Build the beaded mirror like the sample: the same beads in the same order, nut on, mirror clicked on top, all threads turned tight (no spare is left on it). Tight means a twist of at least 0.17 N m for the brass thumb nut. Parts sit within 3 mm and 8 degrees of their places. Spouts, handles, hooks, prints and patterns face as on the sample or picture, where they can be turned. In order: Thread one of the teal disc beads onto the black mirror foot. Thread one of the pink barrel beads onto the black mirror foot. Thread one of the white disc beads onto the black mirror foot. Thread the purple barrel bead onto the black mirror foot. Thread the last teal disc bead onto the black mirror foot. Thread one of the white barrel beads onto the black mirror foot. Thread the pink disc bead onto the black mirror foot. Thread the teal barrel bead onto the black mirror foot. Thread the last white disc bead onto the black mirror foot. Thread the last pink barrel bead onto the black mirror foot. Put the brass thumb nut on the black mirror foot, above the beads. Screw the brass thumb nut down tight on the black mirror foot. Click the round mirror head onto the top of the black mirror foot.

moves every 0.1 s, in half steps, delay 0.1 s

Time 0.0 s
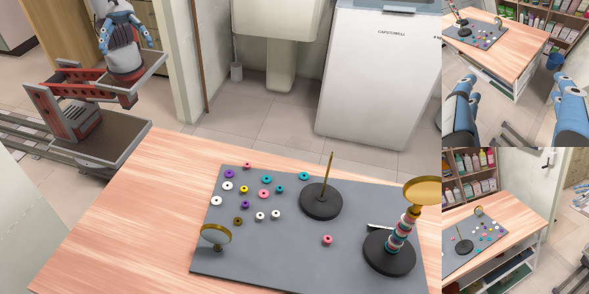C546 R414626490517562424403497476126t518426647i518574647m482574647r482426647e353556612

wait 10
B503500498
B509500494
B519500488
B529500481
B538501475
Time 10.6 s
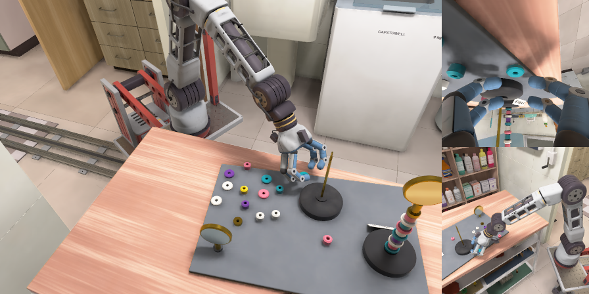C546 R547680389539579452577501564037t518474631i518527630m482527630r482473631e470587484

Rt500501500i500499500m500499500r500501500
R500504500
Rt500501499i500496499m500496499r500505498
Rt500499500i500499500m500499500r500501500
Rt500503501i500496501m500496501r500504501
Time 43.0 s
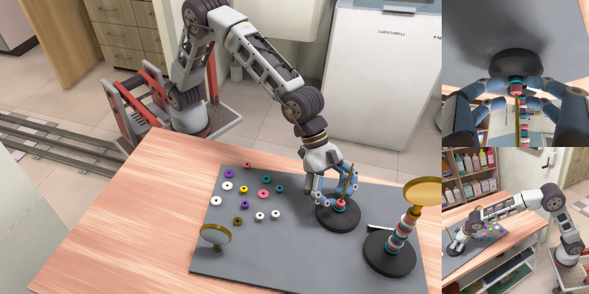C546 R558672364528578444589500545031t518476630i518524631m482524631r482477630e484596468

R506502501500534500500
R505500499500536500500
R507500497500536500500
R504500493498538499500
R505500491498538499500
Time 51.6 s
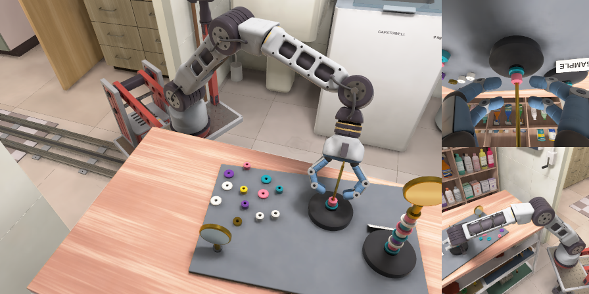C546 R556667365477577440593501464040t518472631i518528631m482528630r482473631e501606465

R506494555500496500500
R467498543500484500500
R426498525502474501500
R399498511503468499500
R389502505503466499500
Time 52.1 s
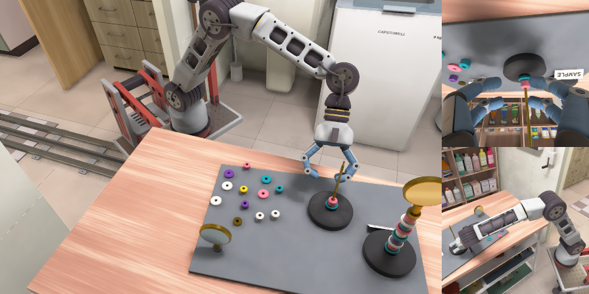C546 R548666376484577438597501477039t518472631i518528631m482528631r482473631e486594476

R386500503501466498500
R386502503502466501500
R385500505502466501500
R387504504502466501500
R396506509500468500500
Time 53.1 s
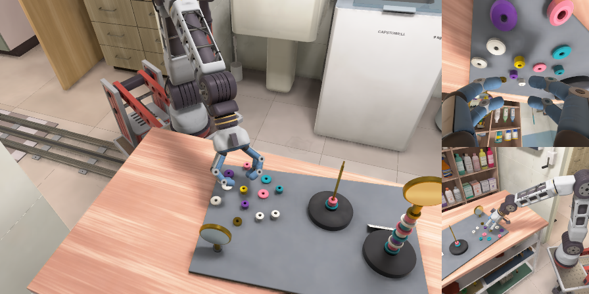C546 R496671380521578441594500533039t518472631i518528631m482528631r482473631e454583498

R469514512500488500500
hold
hold
hold
hold
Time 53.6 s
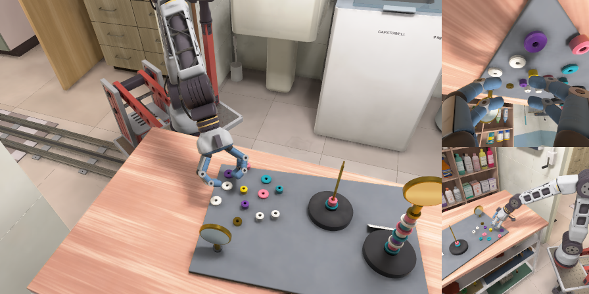C546 R491673383525578443592500540039t518472631i518528631m482528631r482473631e453583500

hold
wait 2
R501510503
R502522504502500501500
R504528505
R502528504t500502500i500498500m500498500r500502500
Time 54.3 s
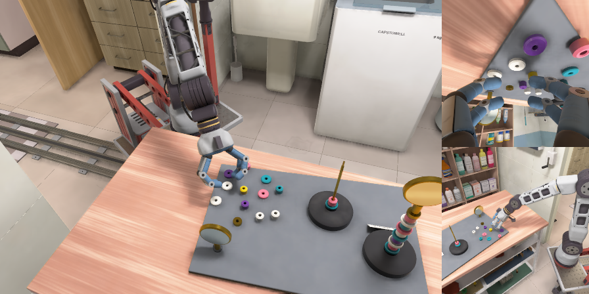C546 R492676383524579444592500540039t518472631i518528631m482528631r482473631e453583498

R501526503t500505500i500495500m500495500r500504500
R500522500t500502499i500496499m500496499r500504499
R500512500i500499500m500499500r500501500
R500504500t500501500i500499500m500499500r500501500
Rt500502499i500495498m500496498r500505498
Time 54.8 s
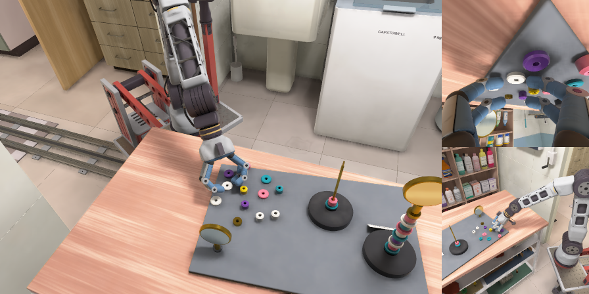C546 R492681383524579444592500540033t518475630i518524630m482524630r482476630e454583496

Rt500500501i500499500m500499500r500501500
Rt500503500i500496500m500497500r500504500
Rt500506500i500494501m500494501r500506501
Rt500509500i500491501m500491501r500509501
Rt500509500i500495500m500496500r500505500
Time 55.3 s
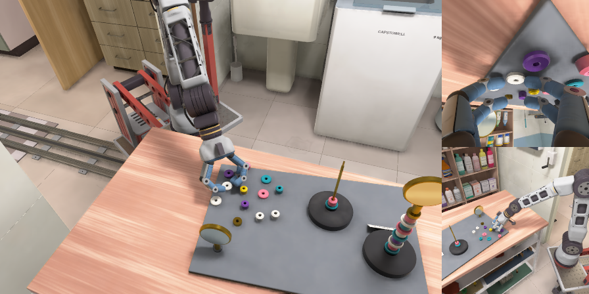C546 R492681383524579444592500540023t518480631i518519631m482519630r482482630e454583496

R500502500t500498499i500500499m500495500r500505500
Rt500501498i500494497m500498499r500502499
Rt500503496i500489494m500494496r500506496
Rt500508496i500486493m500490494r500510494
Rt500509495
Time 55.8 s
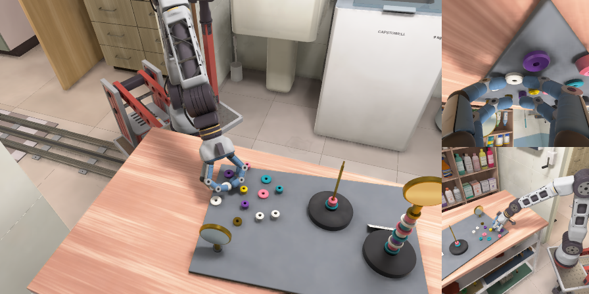C546 R492681383524579444592500540022t518479631i518518631m482511628r482490628e454583496

Rt500511495i500485493m500493497r500507497
Rm500496499
Rt501511495
hold
hold
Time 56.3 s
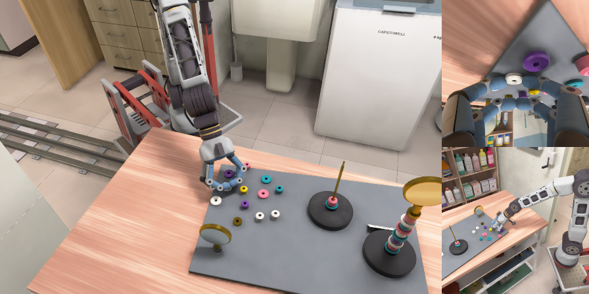C546 R492681383524579444592500540022t518480631i518518631m482507627r482494627e454583496

R500488500
R503472499
R516456493
R533448487500496500500
R554440481500494500500
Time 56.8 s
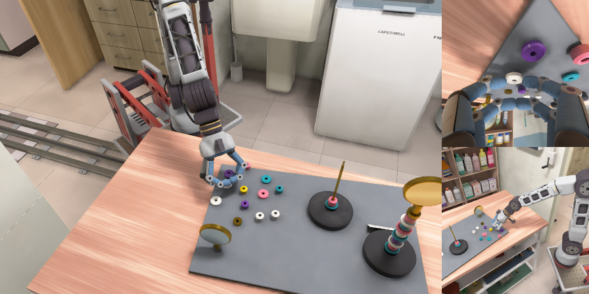C546 R494675383524579444592500540022t519480632i518518631m482507627r482494627e453583498

R569434474500492500500
R579432471500492500500
R579430471498492499500
R579432471498492499500
R579432471500492500500
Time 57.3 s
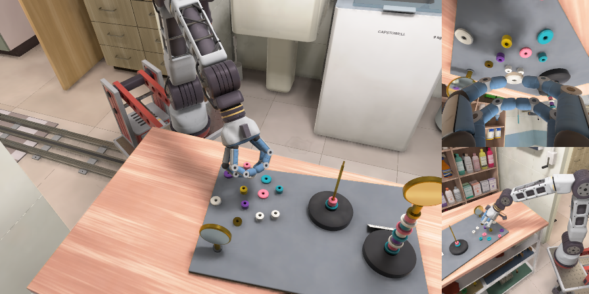C546 R512657376528579445589501546022t519480632i518518631m482507627r482494627e458584492

R579432471501492498500
R579430471499492497500
R579430471498490499500
R579432471500490500500
R580436469500492500500
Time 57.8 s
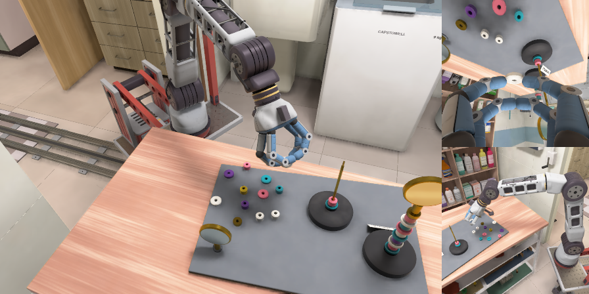C546 R533639368532579448585501553022t519480632i518518631m482507627r482494627e467587481

R582444468500492500500
R582460468498492499500
R581478470499492497500
R563494477
R542502485498496499500
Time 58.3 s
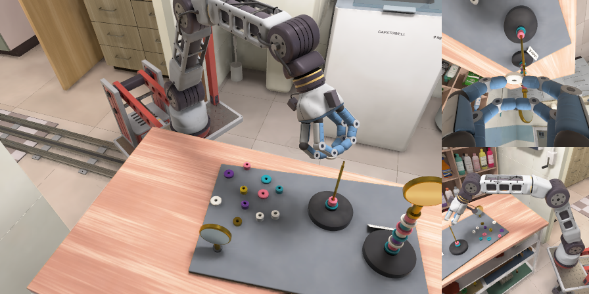C546 R555628361535579450581500558022t519480632i518518631m482507627r482494627e480596467

R519500493
Rt499511493i501485493
hold
Ri501485493
Rt501510494i501484492
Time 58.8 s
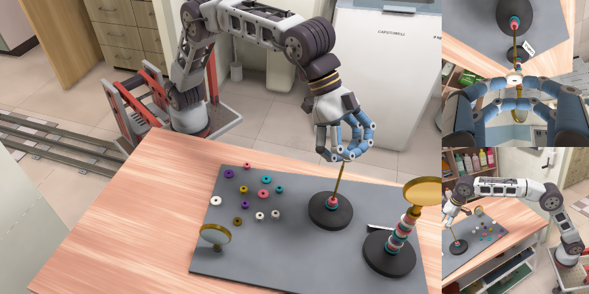C546 R558628359536579450581501559022t518481631i518519632m482507627r482494627e481597466

hold
hold
R499512502
R500524504
R500530504i501483492
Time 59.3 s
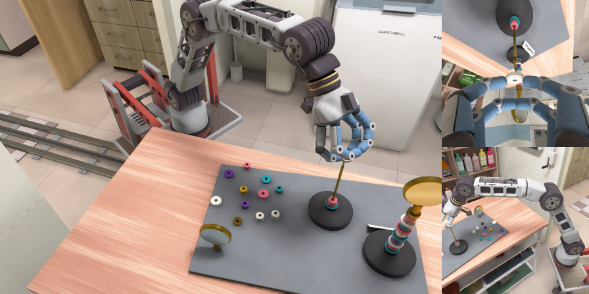C546 R558630360536579450581501559022t519481631i518519632m482507627r482494627e481596466

R501530503i501483492
R500534500i501483492
R500538500i501483491
R498554499i502483491
R497572501t499510495i502483491
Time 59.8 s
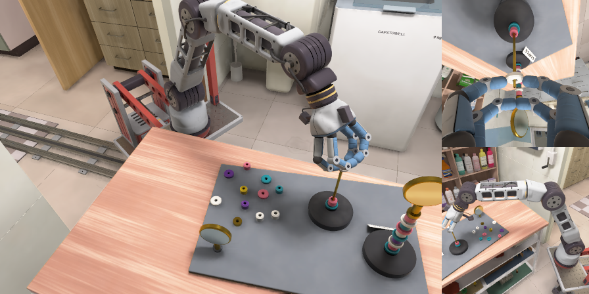C546 R558639360536579450581501559022t519481631i518519633m482507627r482494627e480595467

R500584500i502483491
R500586500i502483490
R499584502i502483490
R497576501t500507496i501487493r500503498
R497558501t500503499i500495498m500499500r500501500
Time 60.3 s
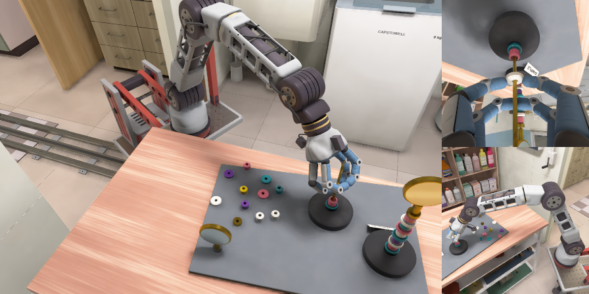C546 R558661360536579450581500559021t518481631i518518633m482507627r482494627e481596467

R500538500t500499500i500501500m500501500r500499500
R500516500
R500506500t500499500i500502500m500501500r500499500
Rt500499500m500501500r500499500
Rt500496500i500503500m500503500r500497500
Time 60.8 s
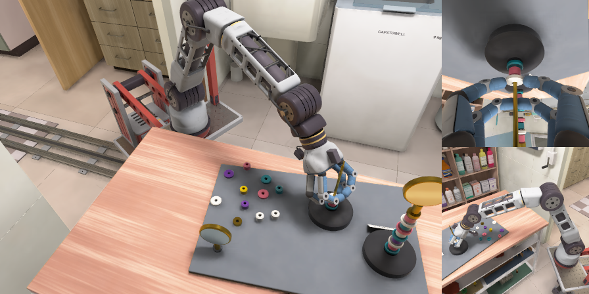C546 R558667360536579450581500559024t518479631i518520633m482508627r482493627e481597466

Rt500493499i500506499m500510501r500490501
R500500500t501492501i500508499m500515503r500484503
Rt501494501i500507499m500515503r500484503
Rt501498500i500503499m500511502r500489502
R496498507t500501499i500500499m500506501r500494501
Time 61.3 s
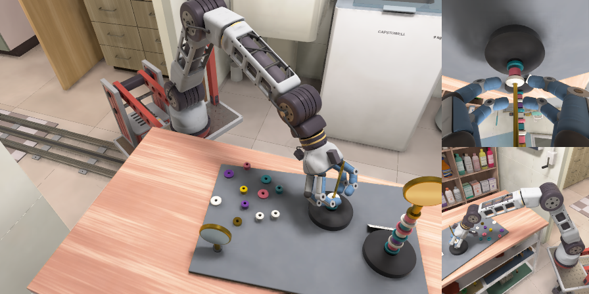C546 R558668360536579450581500559041t518471631i518528632m482523630r482477630e481597466

R488496516
R474492531t500498500i500496500m500497501r500502501
R457492544t500501500i500495499r500503500
R436494543t500505500i500496500m500497500
R414504525502498501500i500498499m500498499r500503499
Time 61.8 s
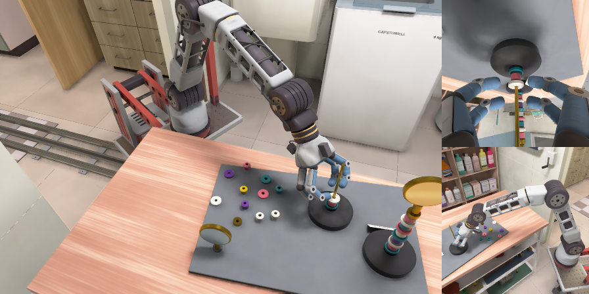C546 R551666368537578450580501559037t518471631i518525630m482524631r482475631e474591474

R400512507502496501500t500501500i500499500m500500499r500501500
R393518498500494500500t500499500m500499500r500501500
R394518497t500502499i500494498m500495498r500505498
R395518495502496501500t500501500i500500501m500500501r500499500
R400518495501496503500t500502501i500501501
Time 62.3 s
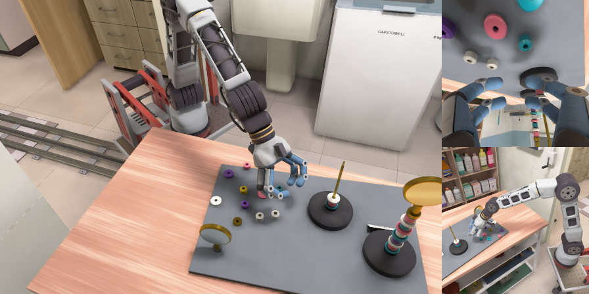C546 R525670369539578451578500562029t518476630i518521630m482521629r482479630e463587480

R407516495499496502500t500500501i500503501m500503501r500497501
R425512497500496500500
R447510498
R471506498
hold
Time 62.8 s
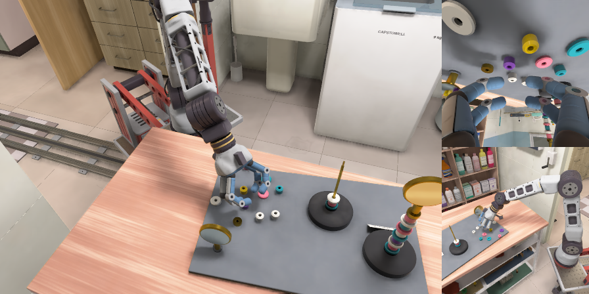C546 R506673368540579453576499565031t518476631i518523631m482524631r482476630e457586481

hold
hold
hold
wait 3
R499510497
R501522494499498502500
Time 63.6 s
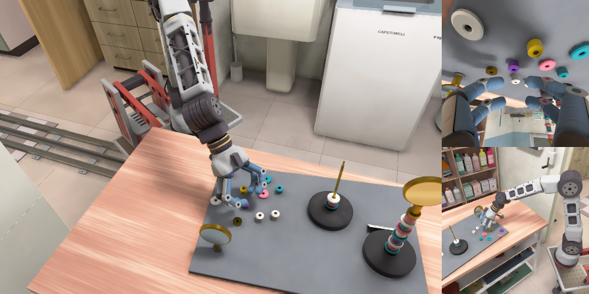C546 R505673368540579453576500565031t518476631i518523631m482524631r482476630e457586480

R501528494
R502528497500500500500t500503500i500498500m500498500r500501500
R501526498t500505500i500496500m500495500r500505500
R501522498t500503499i500496499m500497499r500503499
R500514500i500499500m500499500r500501500
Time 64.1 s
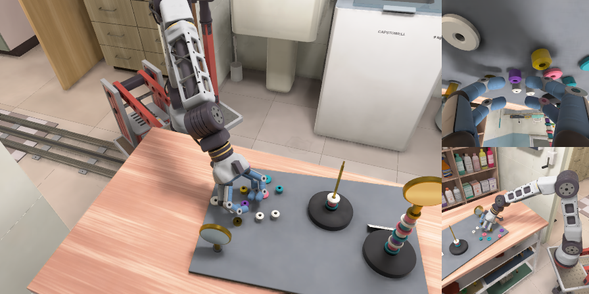C546 R505680367540579453576500565025t518480631i518521631m482521630r482479630e458588477

Rt500499500
Rt500501499i500495498m500495498r500505498
Rt500500501i500499500m500499500r500501500
Rt500503501i500496501m500496501r500504501
Rt500504500i500496501m500497501r500503501
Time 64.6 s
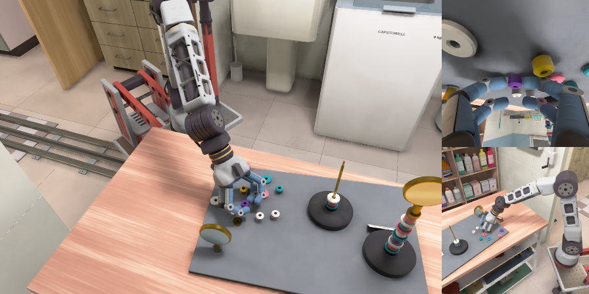C546 R505681367540579453576500565022t518480630i518518630m482518630r482482629e459588476

Rt500505500m500496501r500504501
Rt500499500i500499500m500495500r500505500
Rm500495500r500505500
Rt500500499i500499499m500498500r500502500
Rt500505498i500494498m500497498r500503498
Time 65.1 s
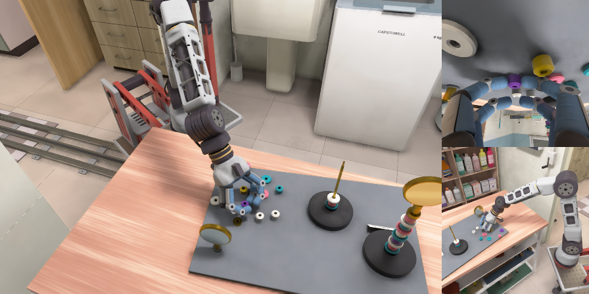C546 R505681367540579453576500565019t518481631i518516631m482512631r482488630e459588476

Rt500508496i500490495m500493495r500507495
Rt500509496i500487493m500490494r500510494
hold
Rt500509496i500486493m500494497r500506498
hold
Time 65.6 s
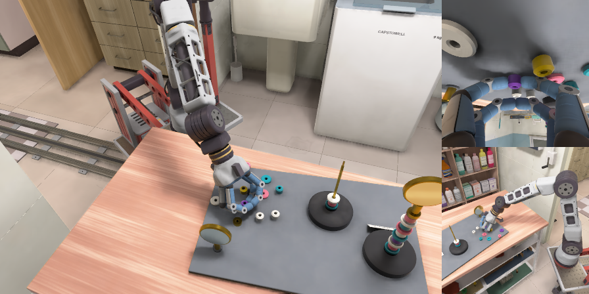C546 R505681367540579453576500565014t518484630i518515630m482506627r482494627e459588476

hold
hold
R500486500
R503470499
R513454498
R528444496
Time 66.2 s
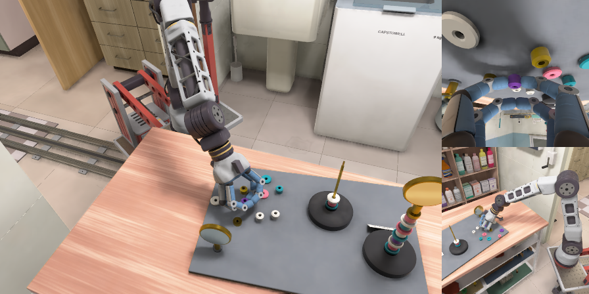C546 R506676367540579453576500565014t518484631i518515630m482506627r482494627e458587478

R546432493500502500500
R561424492
R569420490500504500500
R572420490
R572420490501502498500
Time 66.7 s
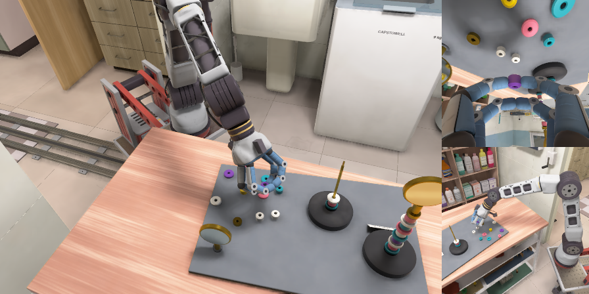C546 R522656364538579452578501563014t518484631i518515630m482506627r482494627e462587479

R571418491501502498500
R571418491500504500500
R572420490
R574424489498502499500
R577432488499502497500
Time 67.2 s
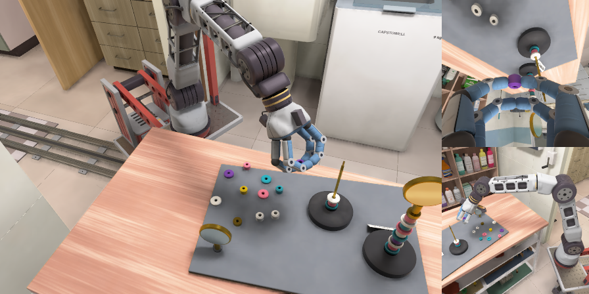C546 R540635362537579451579501561014t518484631i518515630m482506627r482494627e470590474

R582450489501504498500
R580472488
R565492490
R543500495498500499500
R520502498
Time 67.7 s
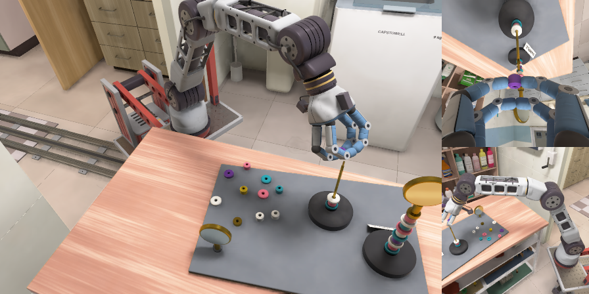C546 R558628360536579451581500559014t518484631i518515630m482506627r482494627e481597465

R505500499
hold
R500500500
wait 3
R500512500
R499522502
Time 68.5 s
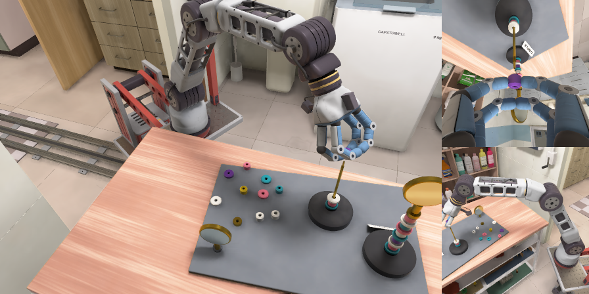C546 R559628359536579450581500559014t518484631i518515630m482506627r482494627e481597465

R500528500
R500528500
R500532500
R499536502
R500550500500502500500
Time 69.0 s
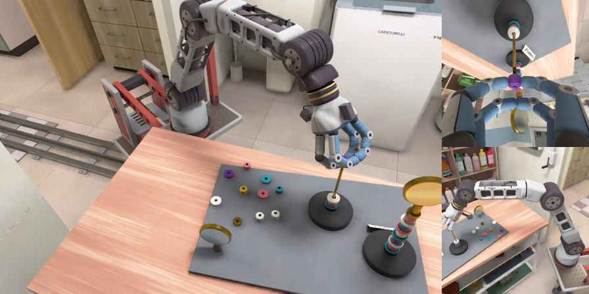C546 R559636360536579450581500559014t518484631i518515630m482506627r482494627e480596467

R498566499
R497578501
R497582501
R499582502
R499574502t500507497i500489495m500495498r500504498
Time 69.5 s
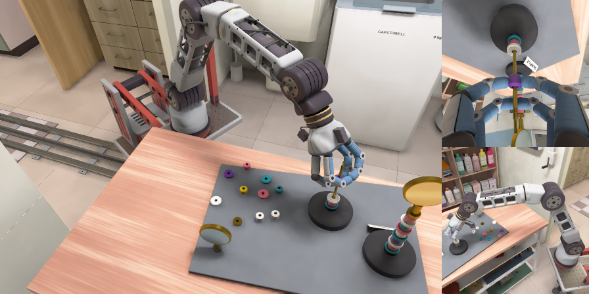C546 R558655360536579450581500559014t518484631i518515631m482506627r482494627e481596467

R497554501t500502499i500496498m500498499r500501499
R497534501t500499500i500499500m500501500r500499500
Ri500501500
R499504502t500499500m500501500r500499500
Ri500501500m500501500r500499500
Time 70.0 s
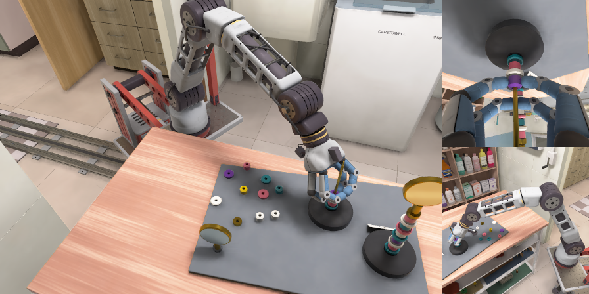C546 R558665360536579450581500559018t518483631i518517631m482508628r482493628e481597466

Rt500497500i500503500m500503500r500497500
Rt500494499i500507499m500510501r500491501
Rt500493500i500508499m500514502r500486502
Rt500496499i500505499m500512502r500488502
R503500499t500499500i500501500r500492502
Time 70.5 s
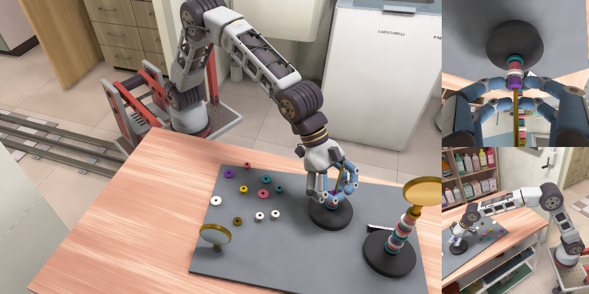C546 R558665360536579450581500559031t518476631i518523630m482518629r482482629e481597466

hold
Rm500502501
hold
hold
R491496511
R480494525t500499500i500502500m500502500r500498500
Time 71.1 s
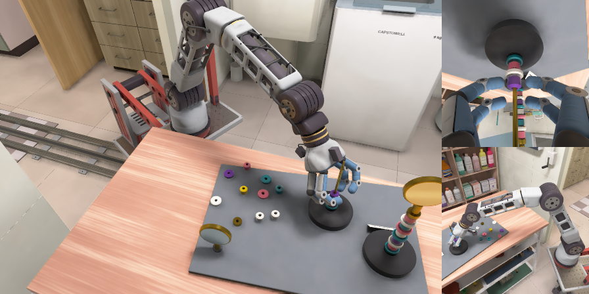C546 R558665360536579450581500559031t518476631i518523631m482523630r482477630e481596466

R466492545t500496500i500504500m500504500r500495500
R450496559r500496500
R431504563500504500500
R419520561500508500500
R414530558502508501500
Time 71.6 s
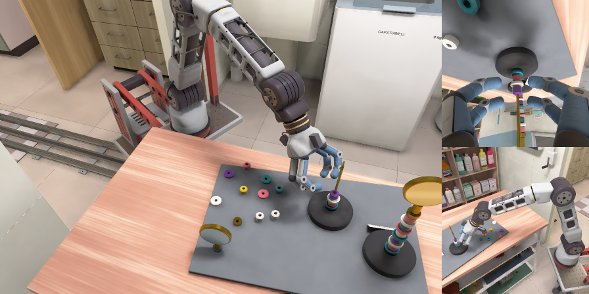C546 R545665373535579449582500557038t518472631i518527631m482527631r482473631e470588480

R413530555502508501500
R419528549502508501500
R426526544500508500500
R446522535
R465512523501504503500
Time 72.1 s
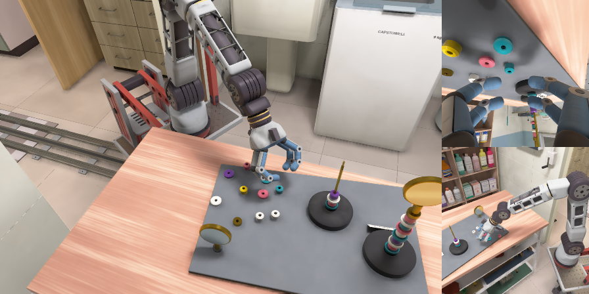C546 R524672386532578447586500551039t518472631i518527631m482527631r482473631e459584493

R484506511
hold
hold
R501500498
hold
hold
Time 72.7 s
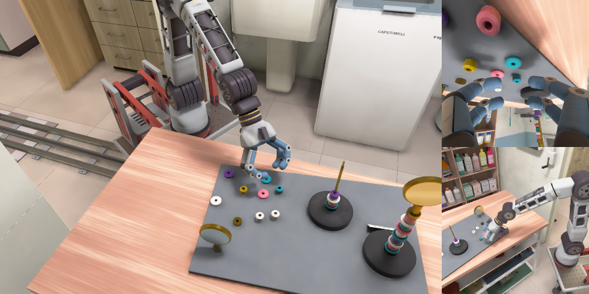C546 R521673388531579447586501550039t518472631i518527631m482527631r482473631e458583495

hold
R498510499
R497522498
R497528498
R498528499t500504500i500498500m500498500r500502500
R499526497t500503500i500499500m500499500r500501500
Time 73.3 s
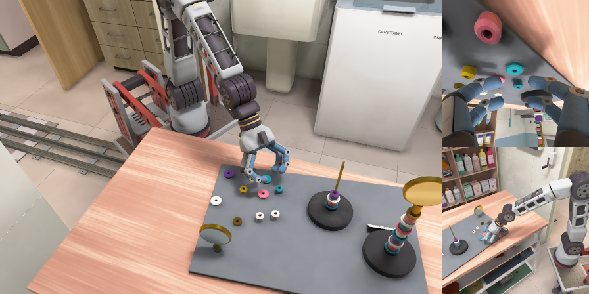C546 R520678388531579447586501551038t518473631i518527631m482527631r482473631e460584492

R498522499501500498500t500504499i500496499m500496499r500504499
R500512500t500501500i500499500m500499500r500501500
Rt500499500i500499500m500499500r500501500
Rt500502499i500494498m500494498r500505498
Rt500500501i500499500m500499500r500501500
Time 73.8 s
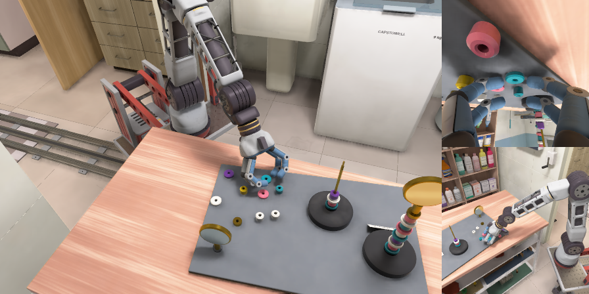C546 R520681388531579447586500551032t518476630i518524630m482524630r482476630e460584491

Rt500503501i500497501m500497501r500504501
Rt500506500i500495501m500495501r500505501
Rt500509500i500491501m500491501r500509501
Rt500509500i500495500m500495500r500505500
Rt500498499i500500499m500495500r500505500
